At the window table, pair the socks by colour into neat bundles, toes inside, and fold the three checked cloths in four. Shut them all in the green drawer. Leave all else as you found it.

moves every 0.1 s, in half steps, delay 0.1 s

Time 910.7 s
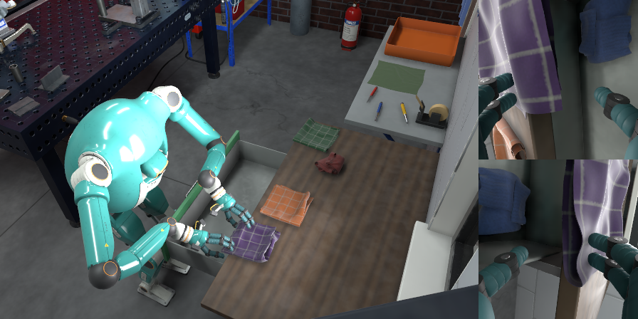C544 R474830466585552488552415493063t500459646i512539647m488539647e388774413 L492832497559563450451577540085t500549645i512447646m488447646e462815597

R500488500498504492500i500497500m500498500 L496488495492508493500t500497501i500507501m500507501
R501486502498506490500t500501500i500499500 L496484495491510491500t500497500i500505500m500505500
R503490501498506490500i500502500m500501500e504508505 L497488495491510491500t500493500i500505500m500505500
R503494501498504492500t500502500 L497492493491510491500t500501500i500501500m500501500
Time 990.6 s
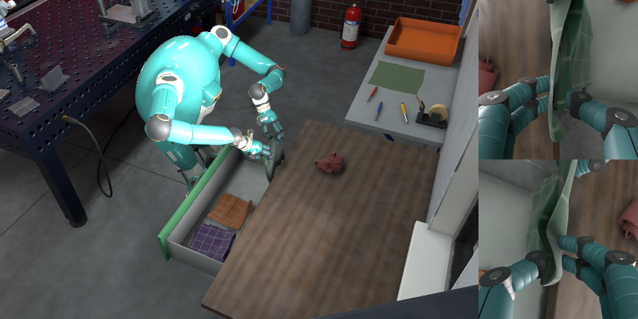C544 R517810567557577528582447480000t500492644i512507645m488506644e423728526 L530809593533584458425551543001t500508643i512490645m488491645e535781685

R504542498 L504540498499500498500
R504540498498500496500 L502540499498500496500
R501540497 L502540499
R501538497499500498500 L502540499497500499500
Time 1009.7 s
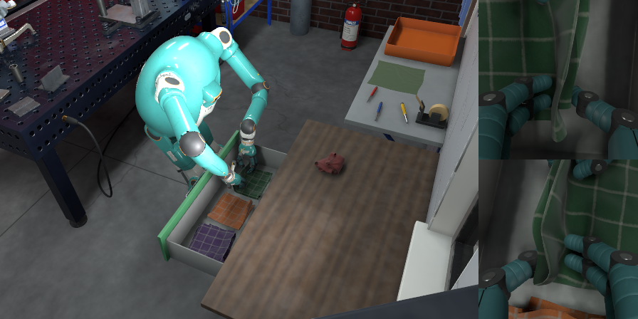C544 R483868584522587544596489474015t500483646i512515647m488515647e448751530 L496869610495597475413508548016t500517646i512484646m488484646e516810696

R491502504t500497500i500504500m500504500 L491500504t500503500i500496500m500497500
R488500508 L490500507t500502500i500497500
R486500509t500497500i500503500m500504500 L488500508t500503500i500497500m500497500
R487498506 L488498508
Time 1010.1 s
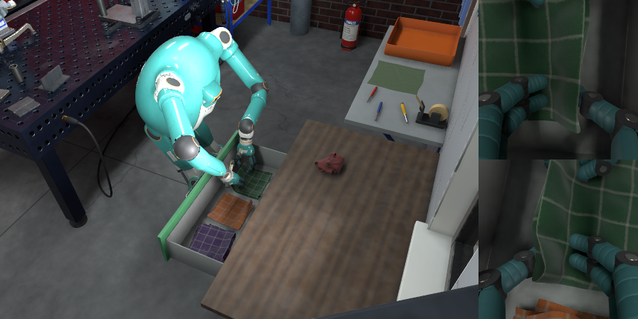C544 R481869585522587544596489474023t500480646i512519647m488519647e442754528 L493869611495597475413508548023t500521646i512480647m488481647e515810697

R491496504t500498500i500502500 L489496505t500502500i500498500m500498500
R493490503 L493492503
R496486502t500499500m500501500 L496486502t500501500m500499500
R498480501 L496480500
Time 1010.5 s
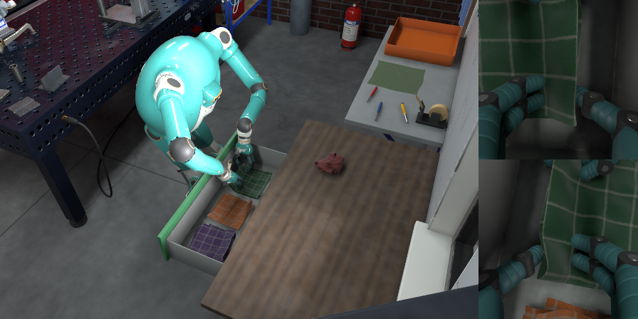C544 R479867586522587544596489474027t500477646i512521647m488521647e438755527 L492868612496597475413508548026t500522646i512479647m488479647e515811698

R500476500 L497474499t500502500e511488495
R503472496 L501468497
R506468495499500498500 L505464496t500502500
R506466495 L508464494499500498500
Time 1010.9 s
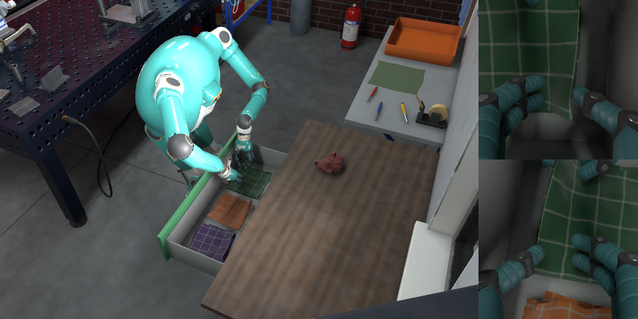C544 R479862585523587544596488474028t500477646i512522647m488522647e437751526 L492862611495597475413508548028t500523646i512478647m488478647e517809697

R506464495 L508464494
R509464496499498498500 L508462494499500498500
R508464494e483476497 L508462494499500498500t500499500
R506464495499500498500 L506464495
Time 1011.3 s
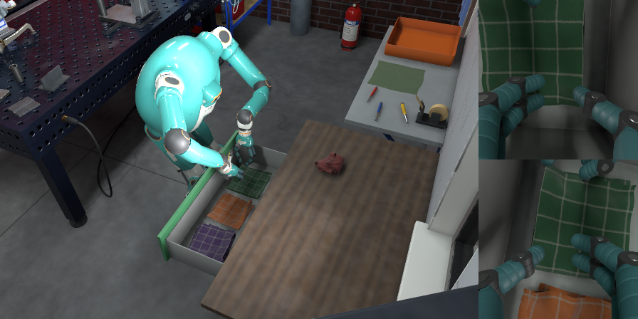C544 R481854584524587543596487474028t500477646i512522647m488522647e435744526 L494854610497597474413510548028t500524646i512478647m488478647e519807695

R506466495 L506466495499500498500
R507472497 L505470496
R504480498 L505478496
hold
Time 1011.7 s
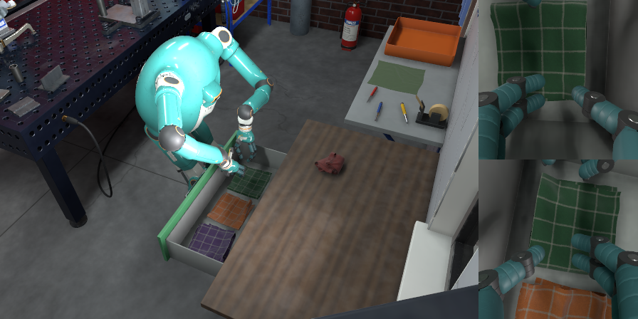C544 R482847583524587543596486474028t500477646i512522647m488522647e431740525 L495847609498596474413511548028t500523646i512478647m488478647e521804693

L500496500
R500500500
hold
R502498499t500498500i500502500m500501500 L502500499t500502500i500498500m500498500
R504486498496502500500 L504488500499500498500
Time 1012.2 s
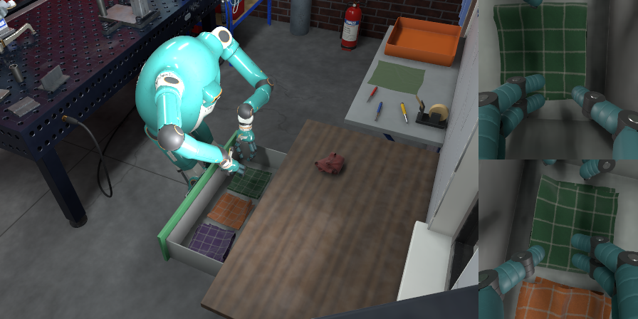C544 R483846583524587543596486474028t500477646i512522647m488522647e431739525 L495846609498596474413511548028t500523646i512478647m488478647e521804693

R510472498493506499500t500496500i500504500m500504500 L508474503500500496500t500504500i500496500m500496500
R515456499489508501500i500504500m500504500 L514458507500500496500t500504500i500496500m500496500
R517444499486510502500t500497500m500504500 L519446507500498496500m500496500e522472496
R521436497486512502500t500496500i500505500m500505500 L521440508500498496500t500504500i500495500m500495500
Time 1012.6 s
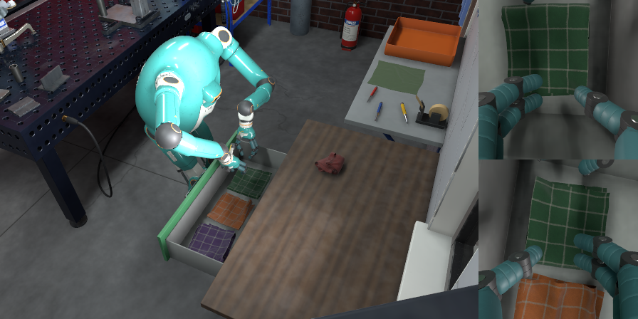C544 R484840582526589538595485471034t500474646i512525647m488525647e429736525 L497841609500596474413513548034t500526646i512475647m488475647e523802692

R521436497485512501500 L519440508500500496500
R519438498485510501500t500494500i500506500m500506500 L519442507500500496500t500506500i500494500m500495500
R523438498486510502500t500497500i500503500m500503500 L521442508500498496500t500504500i500497500m500497500
R536448496487510502500t500493500i500507500m500507500 L528454522500498496500t500506500i500495500m500495500e536458512
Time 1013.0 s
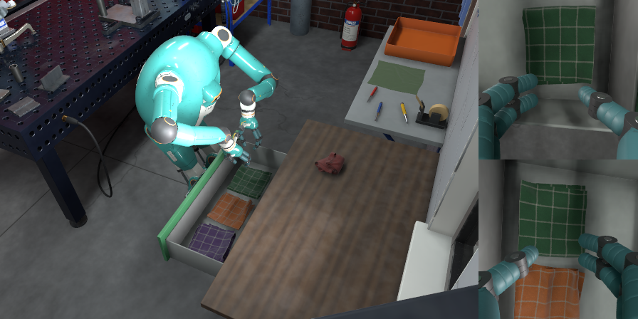C544 R489827581528593525592482465043t500469646i512530647m488530647e426730526 L501827611503596473413516547044t500531646i512470647m488470647e528795691

R547458497491510500500t500497500i500503500m500503500e535478508 L536466534499500494500t500503500e543454530
R556464498492508497500t500492500i500508500m500508500 L542474542501500493500t500505500i500494500m500494500e533466542
R558466497492508497500t500497500i500503500m500503500 L541476545502498495500i500496500m500496500e526476545
R557466495492508497500t500491500i500509500m500509500 L541478545502498495500t500506500i500494500m500494500e532462549
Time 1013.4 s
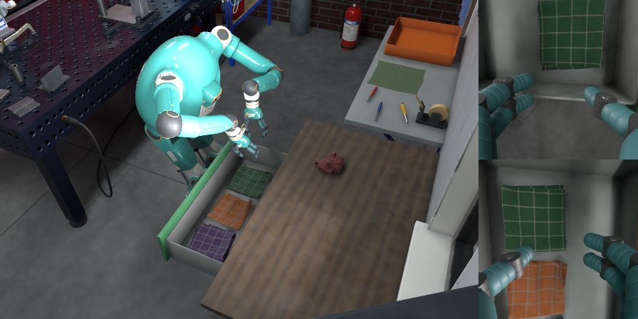C544 R499817581530594515589478461054t500464646i512535647m488535647e432725528 L509819618508596473414520547053t500536646i512465647m488465647e535787696

R557468495490508498500t500497500i500503500m500503500 L543478544502500495500t500504500i500497500m500497500e533456551
R558464497490508498500t500490500i500510500m500510500 L544476546502500495500t500506500i500494500m500494500e525464552
R558466497492508497500t500496500i500504500m500504500 L541476545500500496500t500503500i500496500m500496500e516474552
R557466495492508497500t500490500i500510500m500510500 L543476544499498494500t500505500i500494500m500494500
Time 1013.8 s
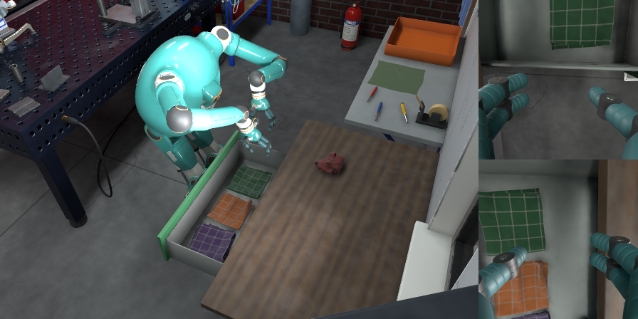C544 R511809580532595507586475457068t500457646i512542647m488542647e442722531 L518814628512596474414523546064t500541646i512460647m488460647e541780707

R557468495492508497500t500496500i500504500m500504500 L543478544501498493500
R559468494492508497500t500491500i500510500m500509500 L541478545502500495500t500506500i500495500m500494500
R564470494492506497500t500497500i500504500m500504500 L541480545502500495500t500504500m500496500
R574480492493506499500t500492499i500508499m500508499 L539486541502496495500t500505500i500495500m500495500
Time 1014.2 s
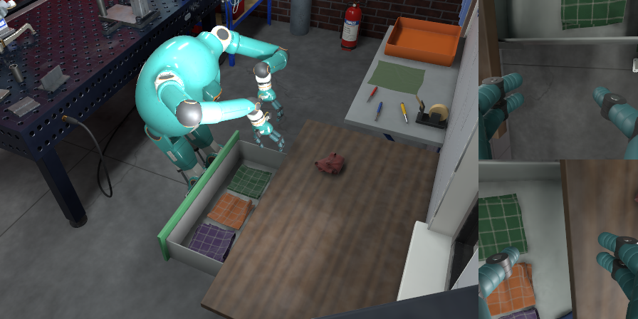C544 R524802578534594500583470453085t500449646i512550647m488550647e450719535 L527809638516595474415527546075t500546646i512455647m488455647e543775719

R587490488496506500500t500497499i500503499m500503499e563500534 L536494538503494496500t500504500i500496500
R591496486496506500500t500493500i500506500m500507500 L533496537504496498500t500504500i500496500m500496500
R591496486496506500500t500498500i500502500m500502500 L533496537503496496500t500503500i500497500m500497500
R591494486496506500500t500494500i500506500m500506500 L533496537503496496500t500503500i500497500m500497500
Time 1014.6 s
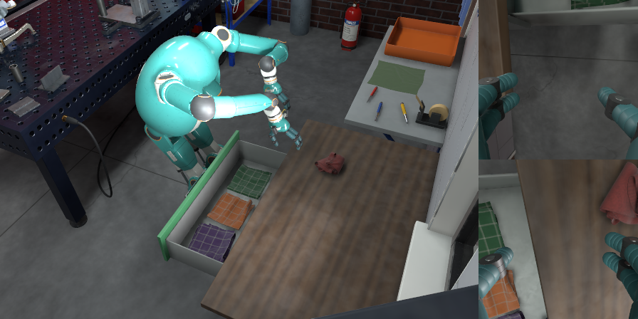C544 R542799576533594495581468451097t500442645i512557647m488557647e463719542 L535807647520595477415528544085t500552646i512450647m488450647e542771729

R592496485496506500500t500498500i500502500m500502500 L533496537503494496500t500503500i500497500m500497500
R592496485495506498500t500494500i500506500m500506500e560516551 L533496537t500503500i500496500m500497500
R592496485495506498500t500498500i500502500m500502500 L533496537504496498500t500503500m500497500
R592494483495504498500t500495500i500505500m500505500 L535496537503494496500t500503500i500496500m500496500
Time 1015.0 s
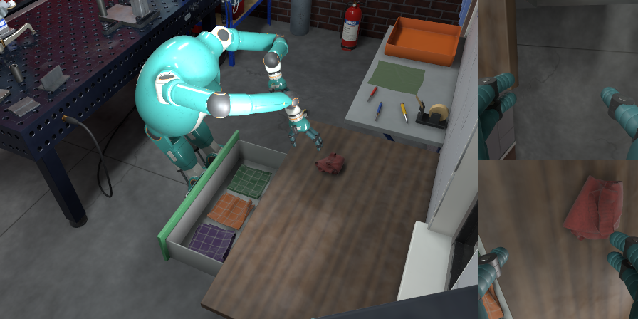C544 R563799573532594490579467448107t500437645i512561647m488562647e476724552 L542806655523595479414530541091t500555646i512447647m488447647e541768739

R587496483496506500500t500498500i500503500m500503500 L532498536503494496500t500503500
R574494487t500496500i500504500m500504500 L527496529i500497500
R552498493496504497500 L518498520502498499500
R528498493496502497500 L510498511
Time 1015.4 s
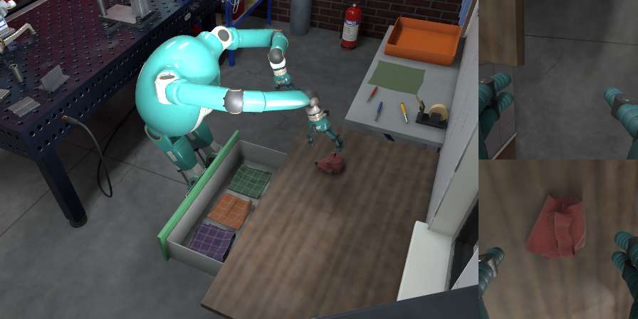C544 R581798570532594487577466446117t500433645i512566647m488566647e489732567 L549805663525595482413530539098t500558646i512443647m488443647e539764746

hold
hold
hold
R502504499505500497500t500499500i500501500m500501500
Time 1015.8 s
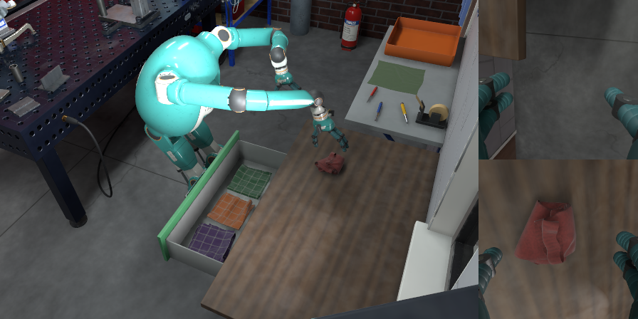C544 R584797570532593485577465446120t500431645i512568647m488568647e491734571 L550805664525595483413530539099t500558646i512442647m488443647e538764747

R503508496512502497500
R503514492516502497500
R504516489522502494500
R504520489523504493500
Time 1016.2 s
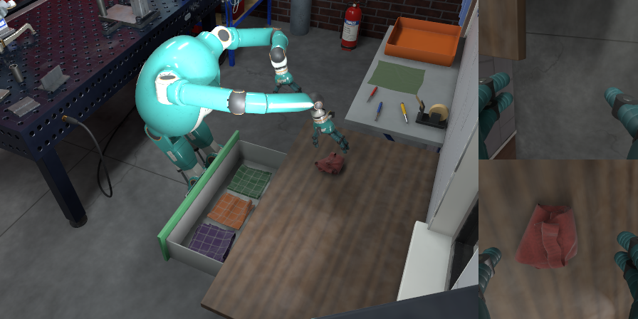C544 R585799569534594492575468443122t500430645i512569647m488569647e491736569 L550805664525595483413530539099t500558646i512442647m488443647e538764747

R504518489524504495500
R505520491526502494500
R505520491523502493500
R505522491520502495500
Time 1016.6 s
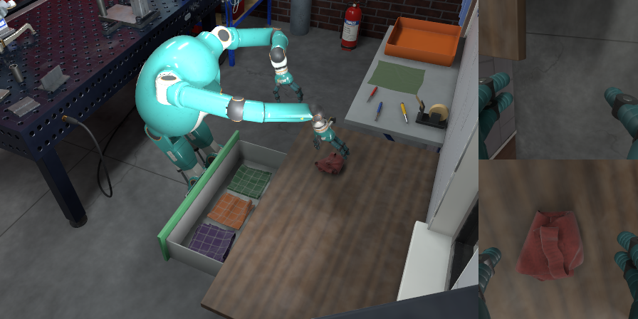C544 R586803567538592509573476436122t500430645i512569647m488569647e489742566 L550805664525595483413530539099t500558646i512442647m488443647e538764747

R504522494514502496500
R502526499
R502524499
R502526499
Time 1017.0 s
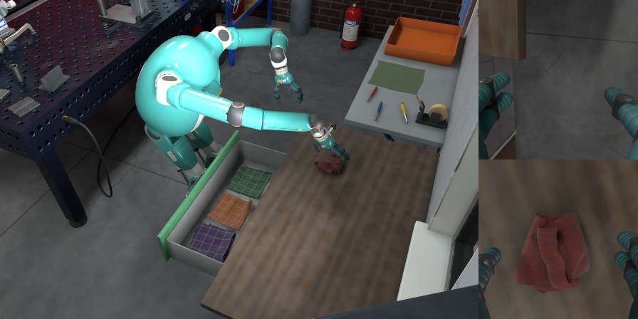C544 R587808566541590517571481433122t500430645i512569647m488569647e489747566 L550805664525595483413530539099t500558646i512442647m488443647e538764747

R501526497
R502526499
R502526499
R502520499
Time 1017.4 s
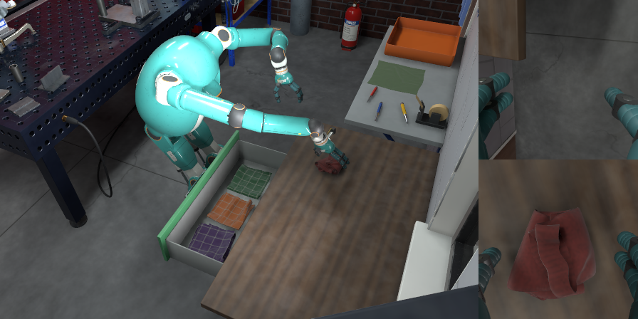C544 R587814566541590517571481433122t500430645i512569647m488569647e490751568 L550805664525595483413530539099t500558646i512442647m488443647e538764747

R502514499
R500508500
hold
hold
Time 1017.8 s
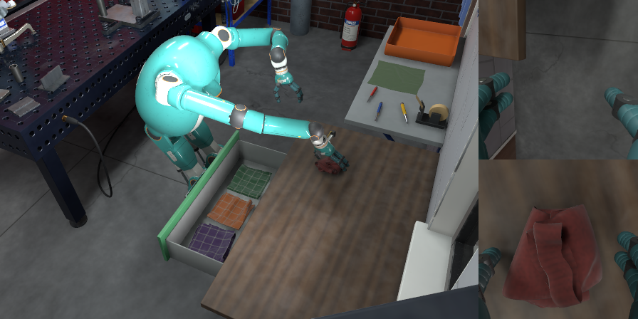C544 R587817566541590517571481433122t500430645i512569647m488569647e491753570 L550805664525595483413530539099t500558646i512442647m488443647e538764747

hold
Rt500502500
Rt500504500i500497500m500497500
R500502500503500501500t500507502i500496501m500496501
Rt500503500i500497500m500497500
Rt500503501i500498501m500497501
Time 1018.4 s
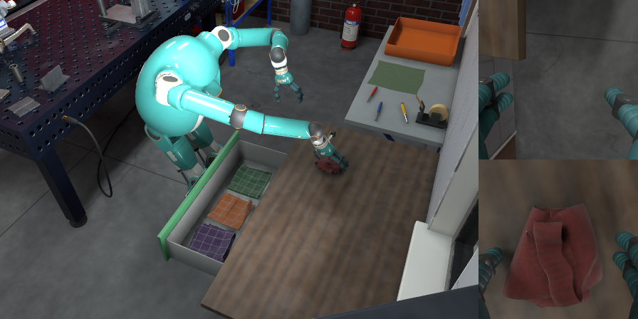C544 R587817566541590518571481432116t500434646i512566647m488567647e491753570 L550805664525595483413530539099t500558646i512442647m488443647e538764747

R501502502t500509502i500492502m500492502
Rt500502499i500497499m500496499
R498502501t500501499m500498499
R498502501501500502500t500499498i500500498m500499498
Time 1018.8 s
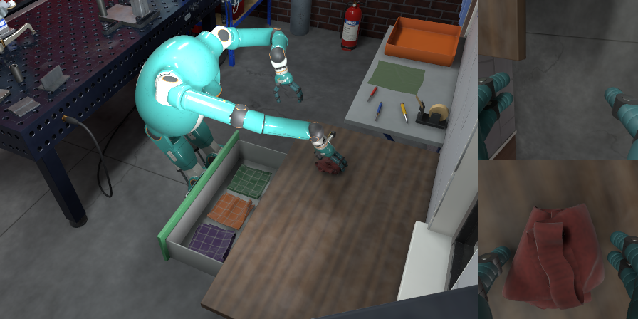C544 R587818566540590518571482432103t500440647i512561648m488560648e491754571 L550805664525595483413530539099t500558646i512442647m488443647e538764747

Rt500501499i500497499m500497499
Rt500503500i500495500m500495500
R500502500t500504500i500494500m500494500
Ri500495500
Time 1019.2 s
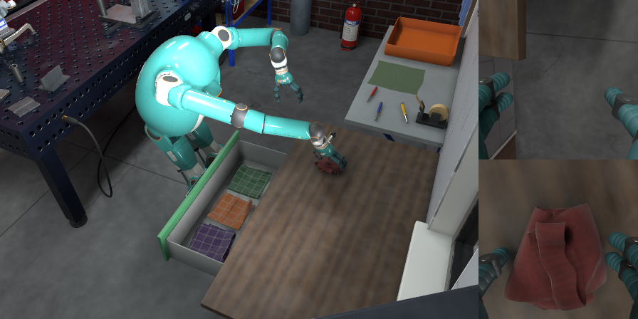C544 R587818566539590519571483432101t500440645i512558646m488558646e492754572 L550805664525595483413530539099t500558646i512442647m488443647e538764747

Rt500503500i500494500m500495500
Rt500502500
Rt500503500i500495500m500495500
R498502501501500502500t500503500
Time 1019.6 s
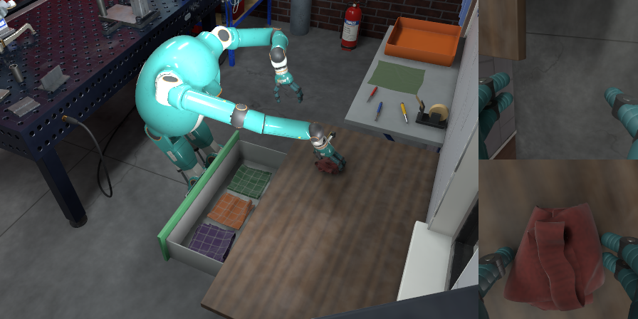C544 R587818566540590519571483432091t500444645i512552646m488552646e492754572 L550805664525595483413530539099t500558646i512442647m488443647e538764747

Rt500504500i500495500m500495500
Rt500504500
Rt500504500i500495500m500495500
Rt500504500
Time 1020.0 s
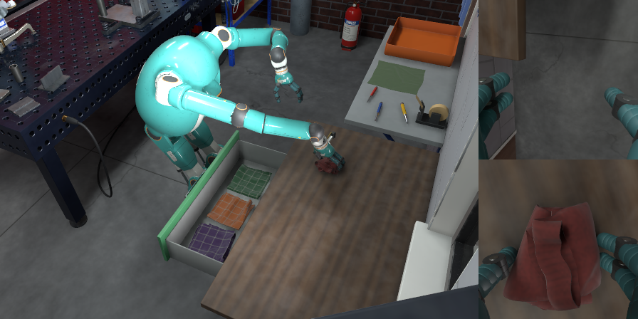C544 R587819566539590519572483432082t500448645i512547646m488547646e492754573 L550805664525595483413530539099t500558646i512442647m488443647e538764747

R499502503t500508500i500495500m500494500
Rt500504500
Rt500507500i500495500m500495500
R499502498503500501500t500502500m500496500
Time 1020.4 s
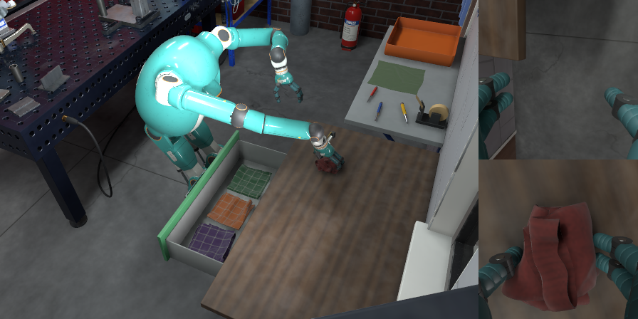C544 R586819567539590519572483432071t500454645i512542646m488543646e492754572 L550805664525595483413530539099t500558646i512442647m488443647e538764747

Rt500504500i500495500m500495500
Rt500505500i500496500m500495500
R500502500i500495500m500495500
Rt500505500
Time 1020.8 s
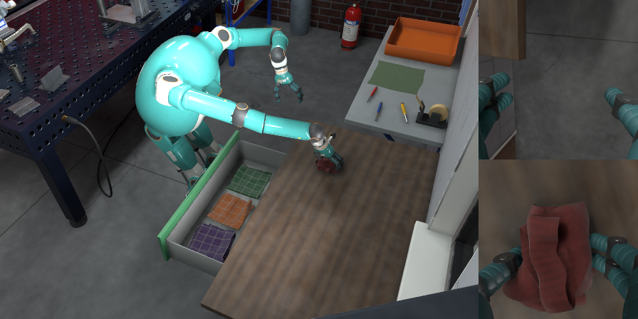C544 R586819567538590520572484432062t500459645i512538646m488539646e492755574 L550805664525595483413530539099t500558646i512442647m488443647e538764747

Rt500505500i500496500m500496500
Rt500515498i500489499m500488499
Rt500523495i500483497m500481497
Rt500518495m500484497
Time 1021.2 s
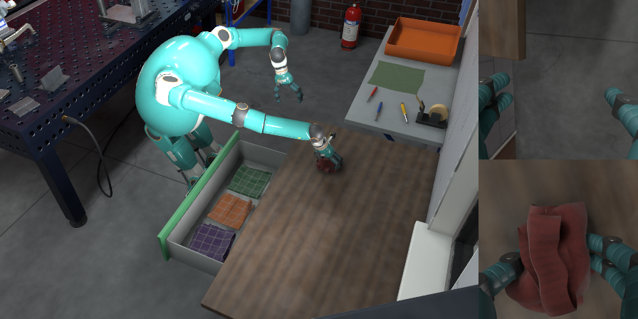C544 R586819567538590520572484432046t500469645i512531646m488533646e493755574 L550805664525595483413530539099t500558646i512442647m488443647e538764747

Rt500509498i500491499m500489499
Rt500502501
Rt500499502i500498501m500497501
Rt500499502i500499501m500498501
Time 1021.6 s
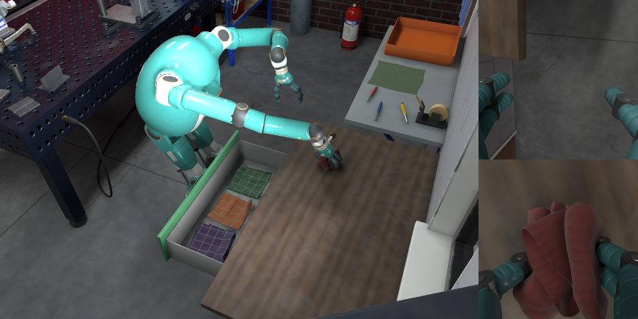C544 R586819567538590520572484432026t500479643i512521645m488523645e493755574 L550805664525595483413530539099t500558646i512442647m488443647e538764747

hold
Rt500500501m500498500
Ri500499500
hold
Rt500501500
Rm500499500
hold
Rt500501500
R498500501
R498496501t500500499
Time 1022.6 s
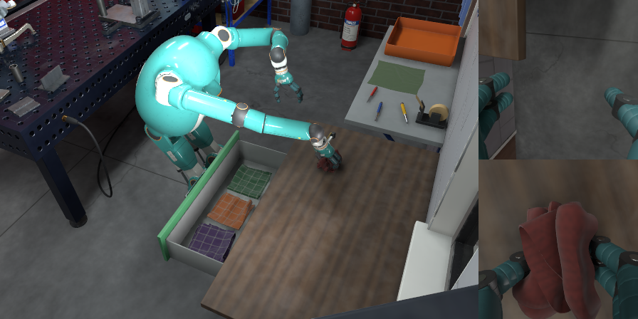C544 R586819567538590520572484432030t500475645i512522646m488523647e492755574 L550805664525595483413530539099t500558646i512442647m488443647e538764747

R498488501499500498500
R497480504
R496474500497500499500t500501500e485472469
R496472502496500497500
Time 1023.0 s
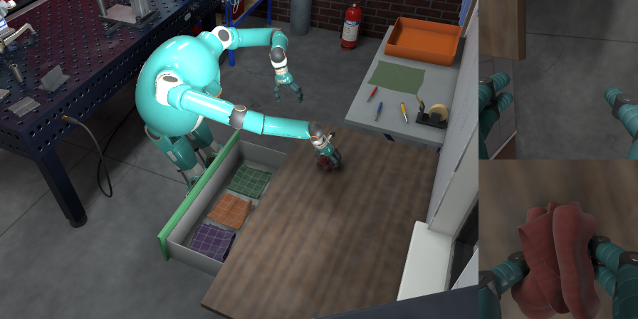C544 R586817567539590519572484432032t500474645i512522646m488524647e490753568 L550805664525595483413530539099t500558646i512442647m488443647e538764747

R492472502
R482474504498500496500
R473476508496500497500
R463476511496498497500
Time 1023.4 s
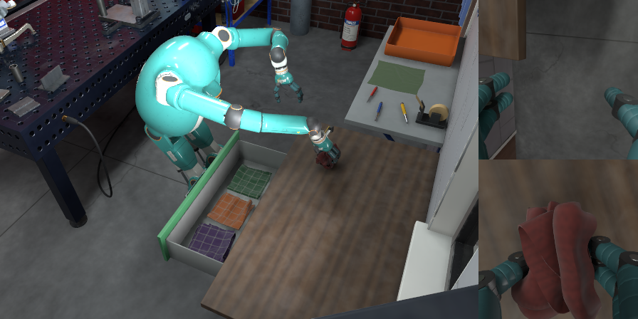C544 R584811567541590517571481432032t500474645i512522646m488523647e486746560 L550805664525595483413530539099t500558646i512442647m488443647e538764747

R459478513496498497500
R457478512496500497500
R456478514496500497500
R455480512495498498500e465458472
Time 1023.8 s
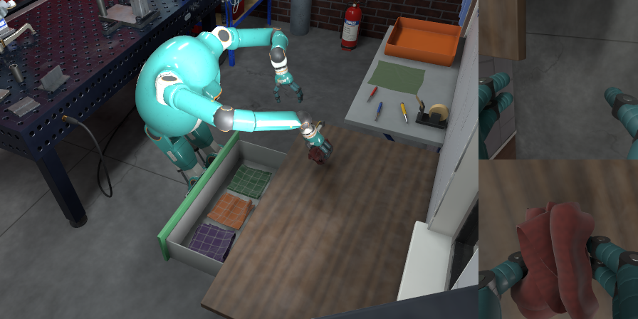C544 R575806570543589515571477433032t500474645i512522646m488523647e478739550 L550805664525595483413530539099t500558646i512442647m488443647e538764747

R456480514494498496500e466464474
R451486514496498497500e463472473
R444496513496498497500
R442498512496498497500
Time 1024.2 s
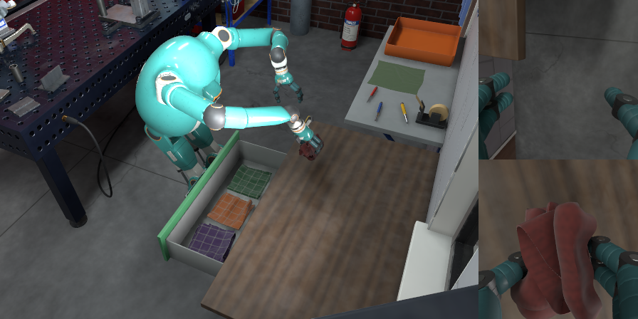C544 R565802573545588512571472435032t500474645i512522646m488523647e470732544 L550805664525595483413530539099t500558646i512442647m488443647e538764747

R438504514496498497500
R440502513496498497500
R440504513496498497500
R438504514496498497500e463486482
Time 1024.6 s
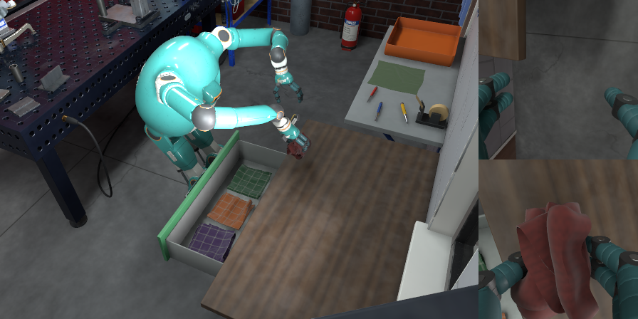C544 R552802575548587510571468437032t500474645i512522646m488523647e460728538 L550805664525595483413530539099t500558646i512442647m488443647e538764747

R438504514496500497500e462484485
R440502513496500497500
R442504514496498497500
R454504511497498499500
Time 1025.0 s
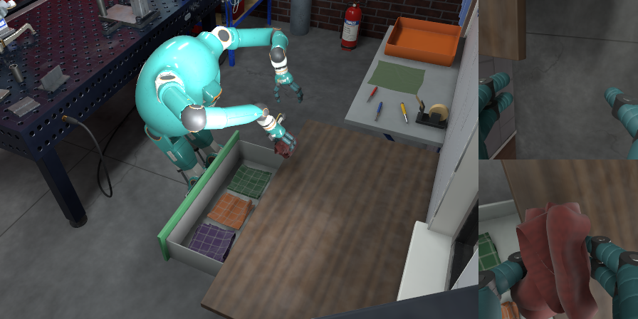C544 R539803578550586507570464438032t500474645i512522646m488523647e452725534 L550805664525595483413530539099t500558646i512442647m488443647e538764747

R469502506
R486502502498500501500
hold
hold
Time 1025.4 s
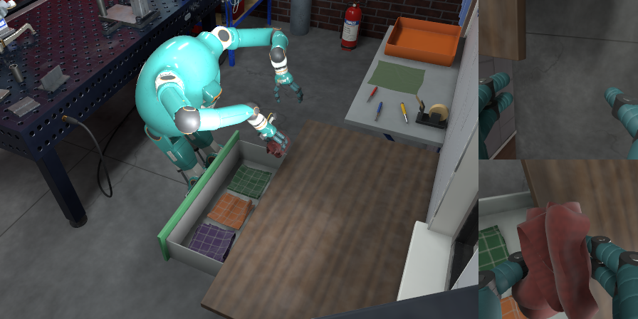C544 R531803579551586506570463439032t500474645i512522646m488523647e447725532 L550805664525595483413530539099t500558646i512442647m488443647e538764747

R500500500
hold
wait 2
R490506502499500498500
R478514504
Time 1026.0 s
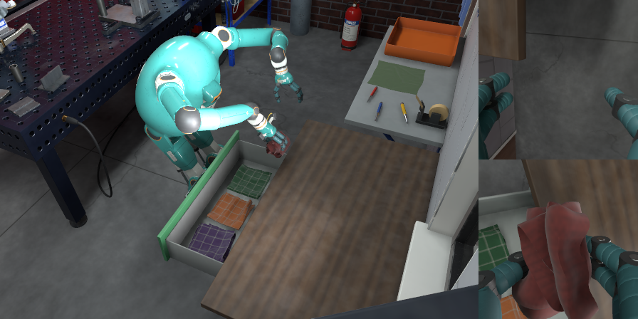C544 R531803579551586506570463440031t500474645i512522646m488523647e448725532 L550805664525595483413530539099t500558646i512442647m488443647e538764747

R464522504498498496500
R456528505496498495500
R451532508
R451532508496500497500e480512490
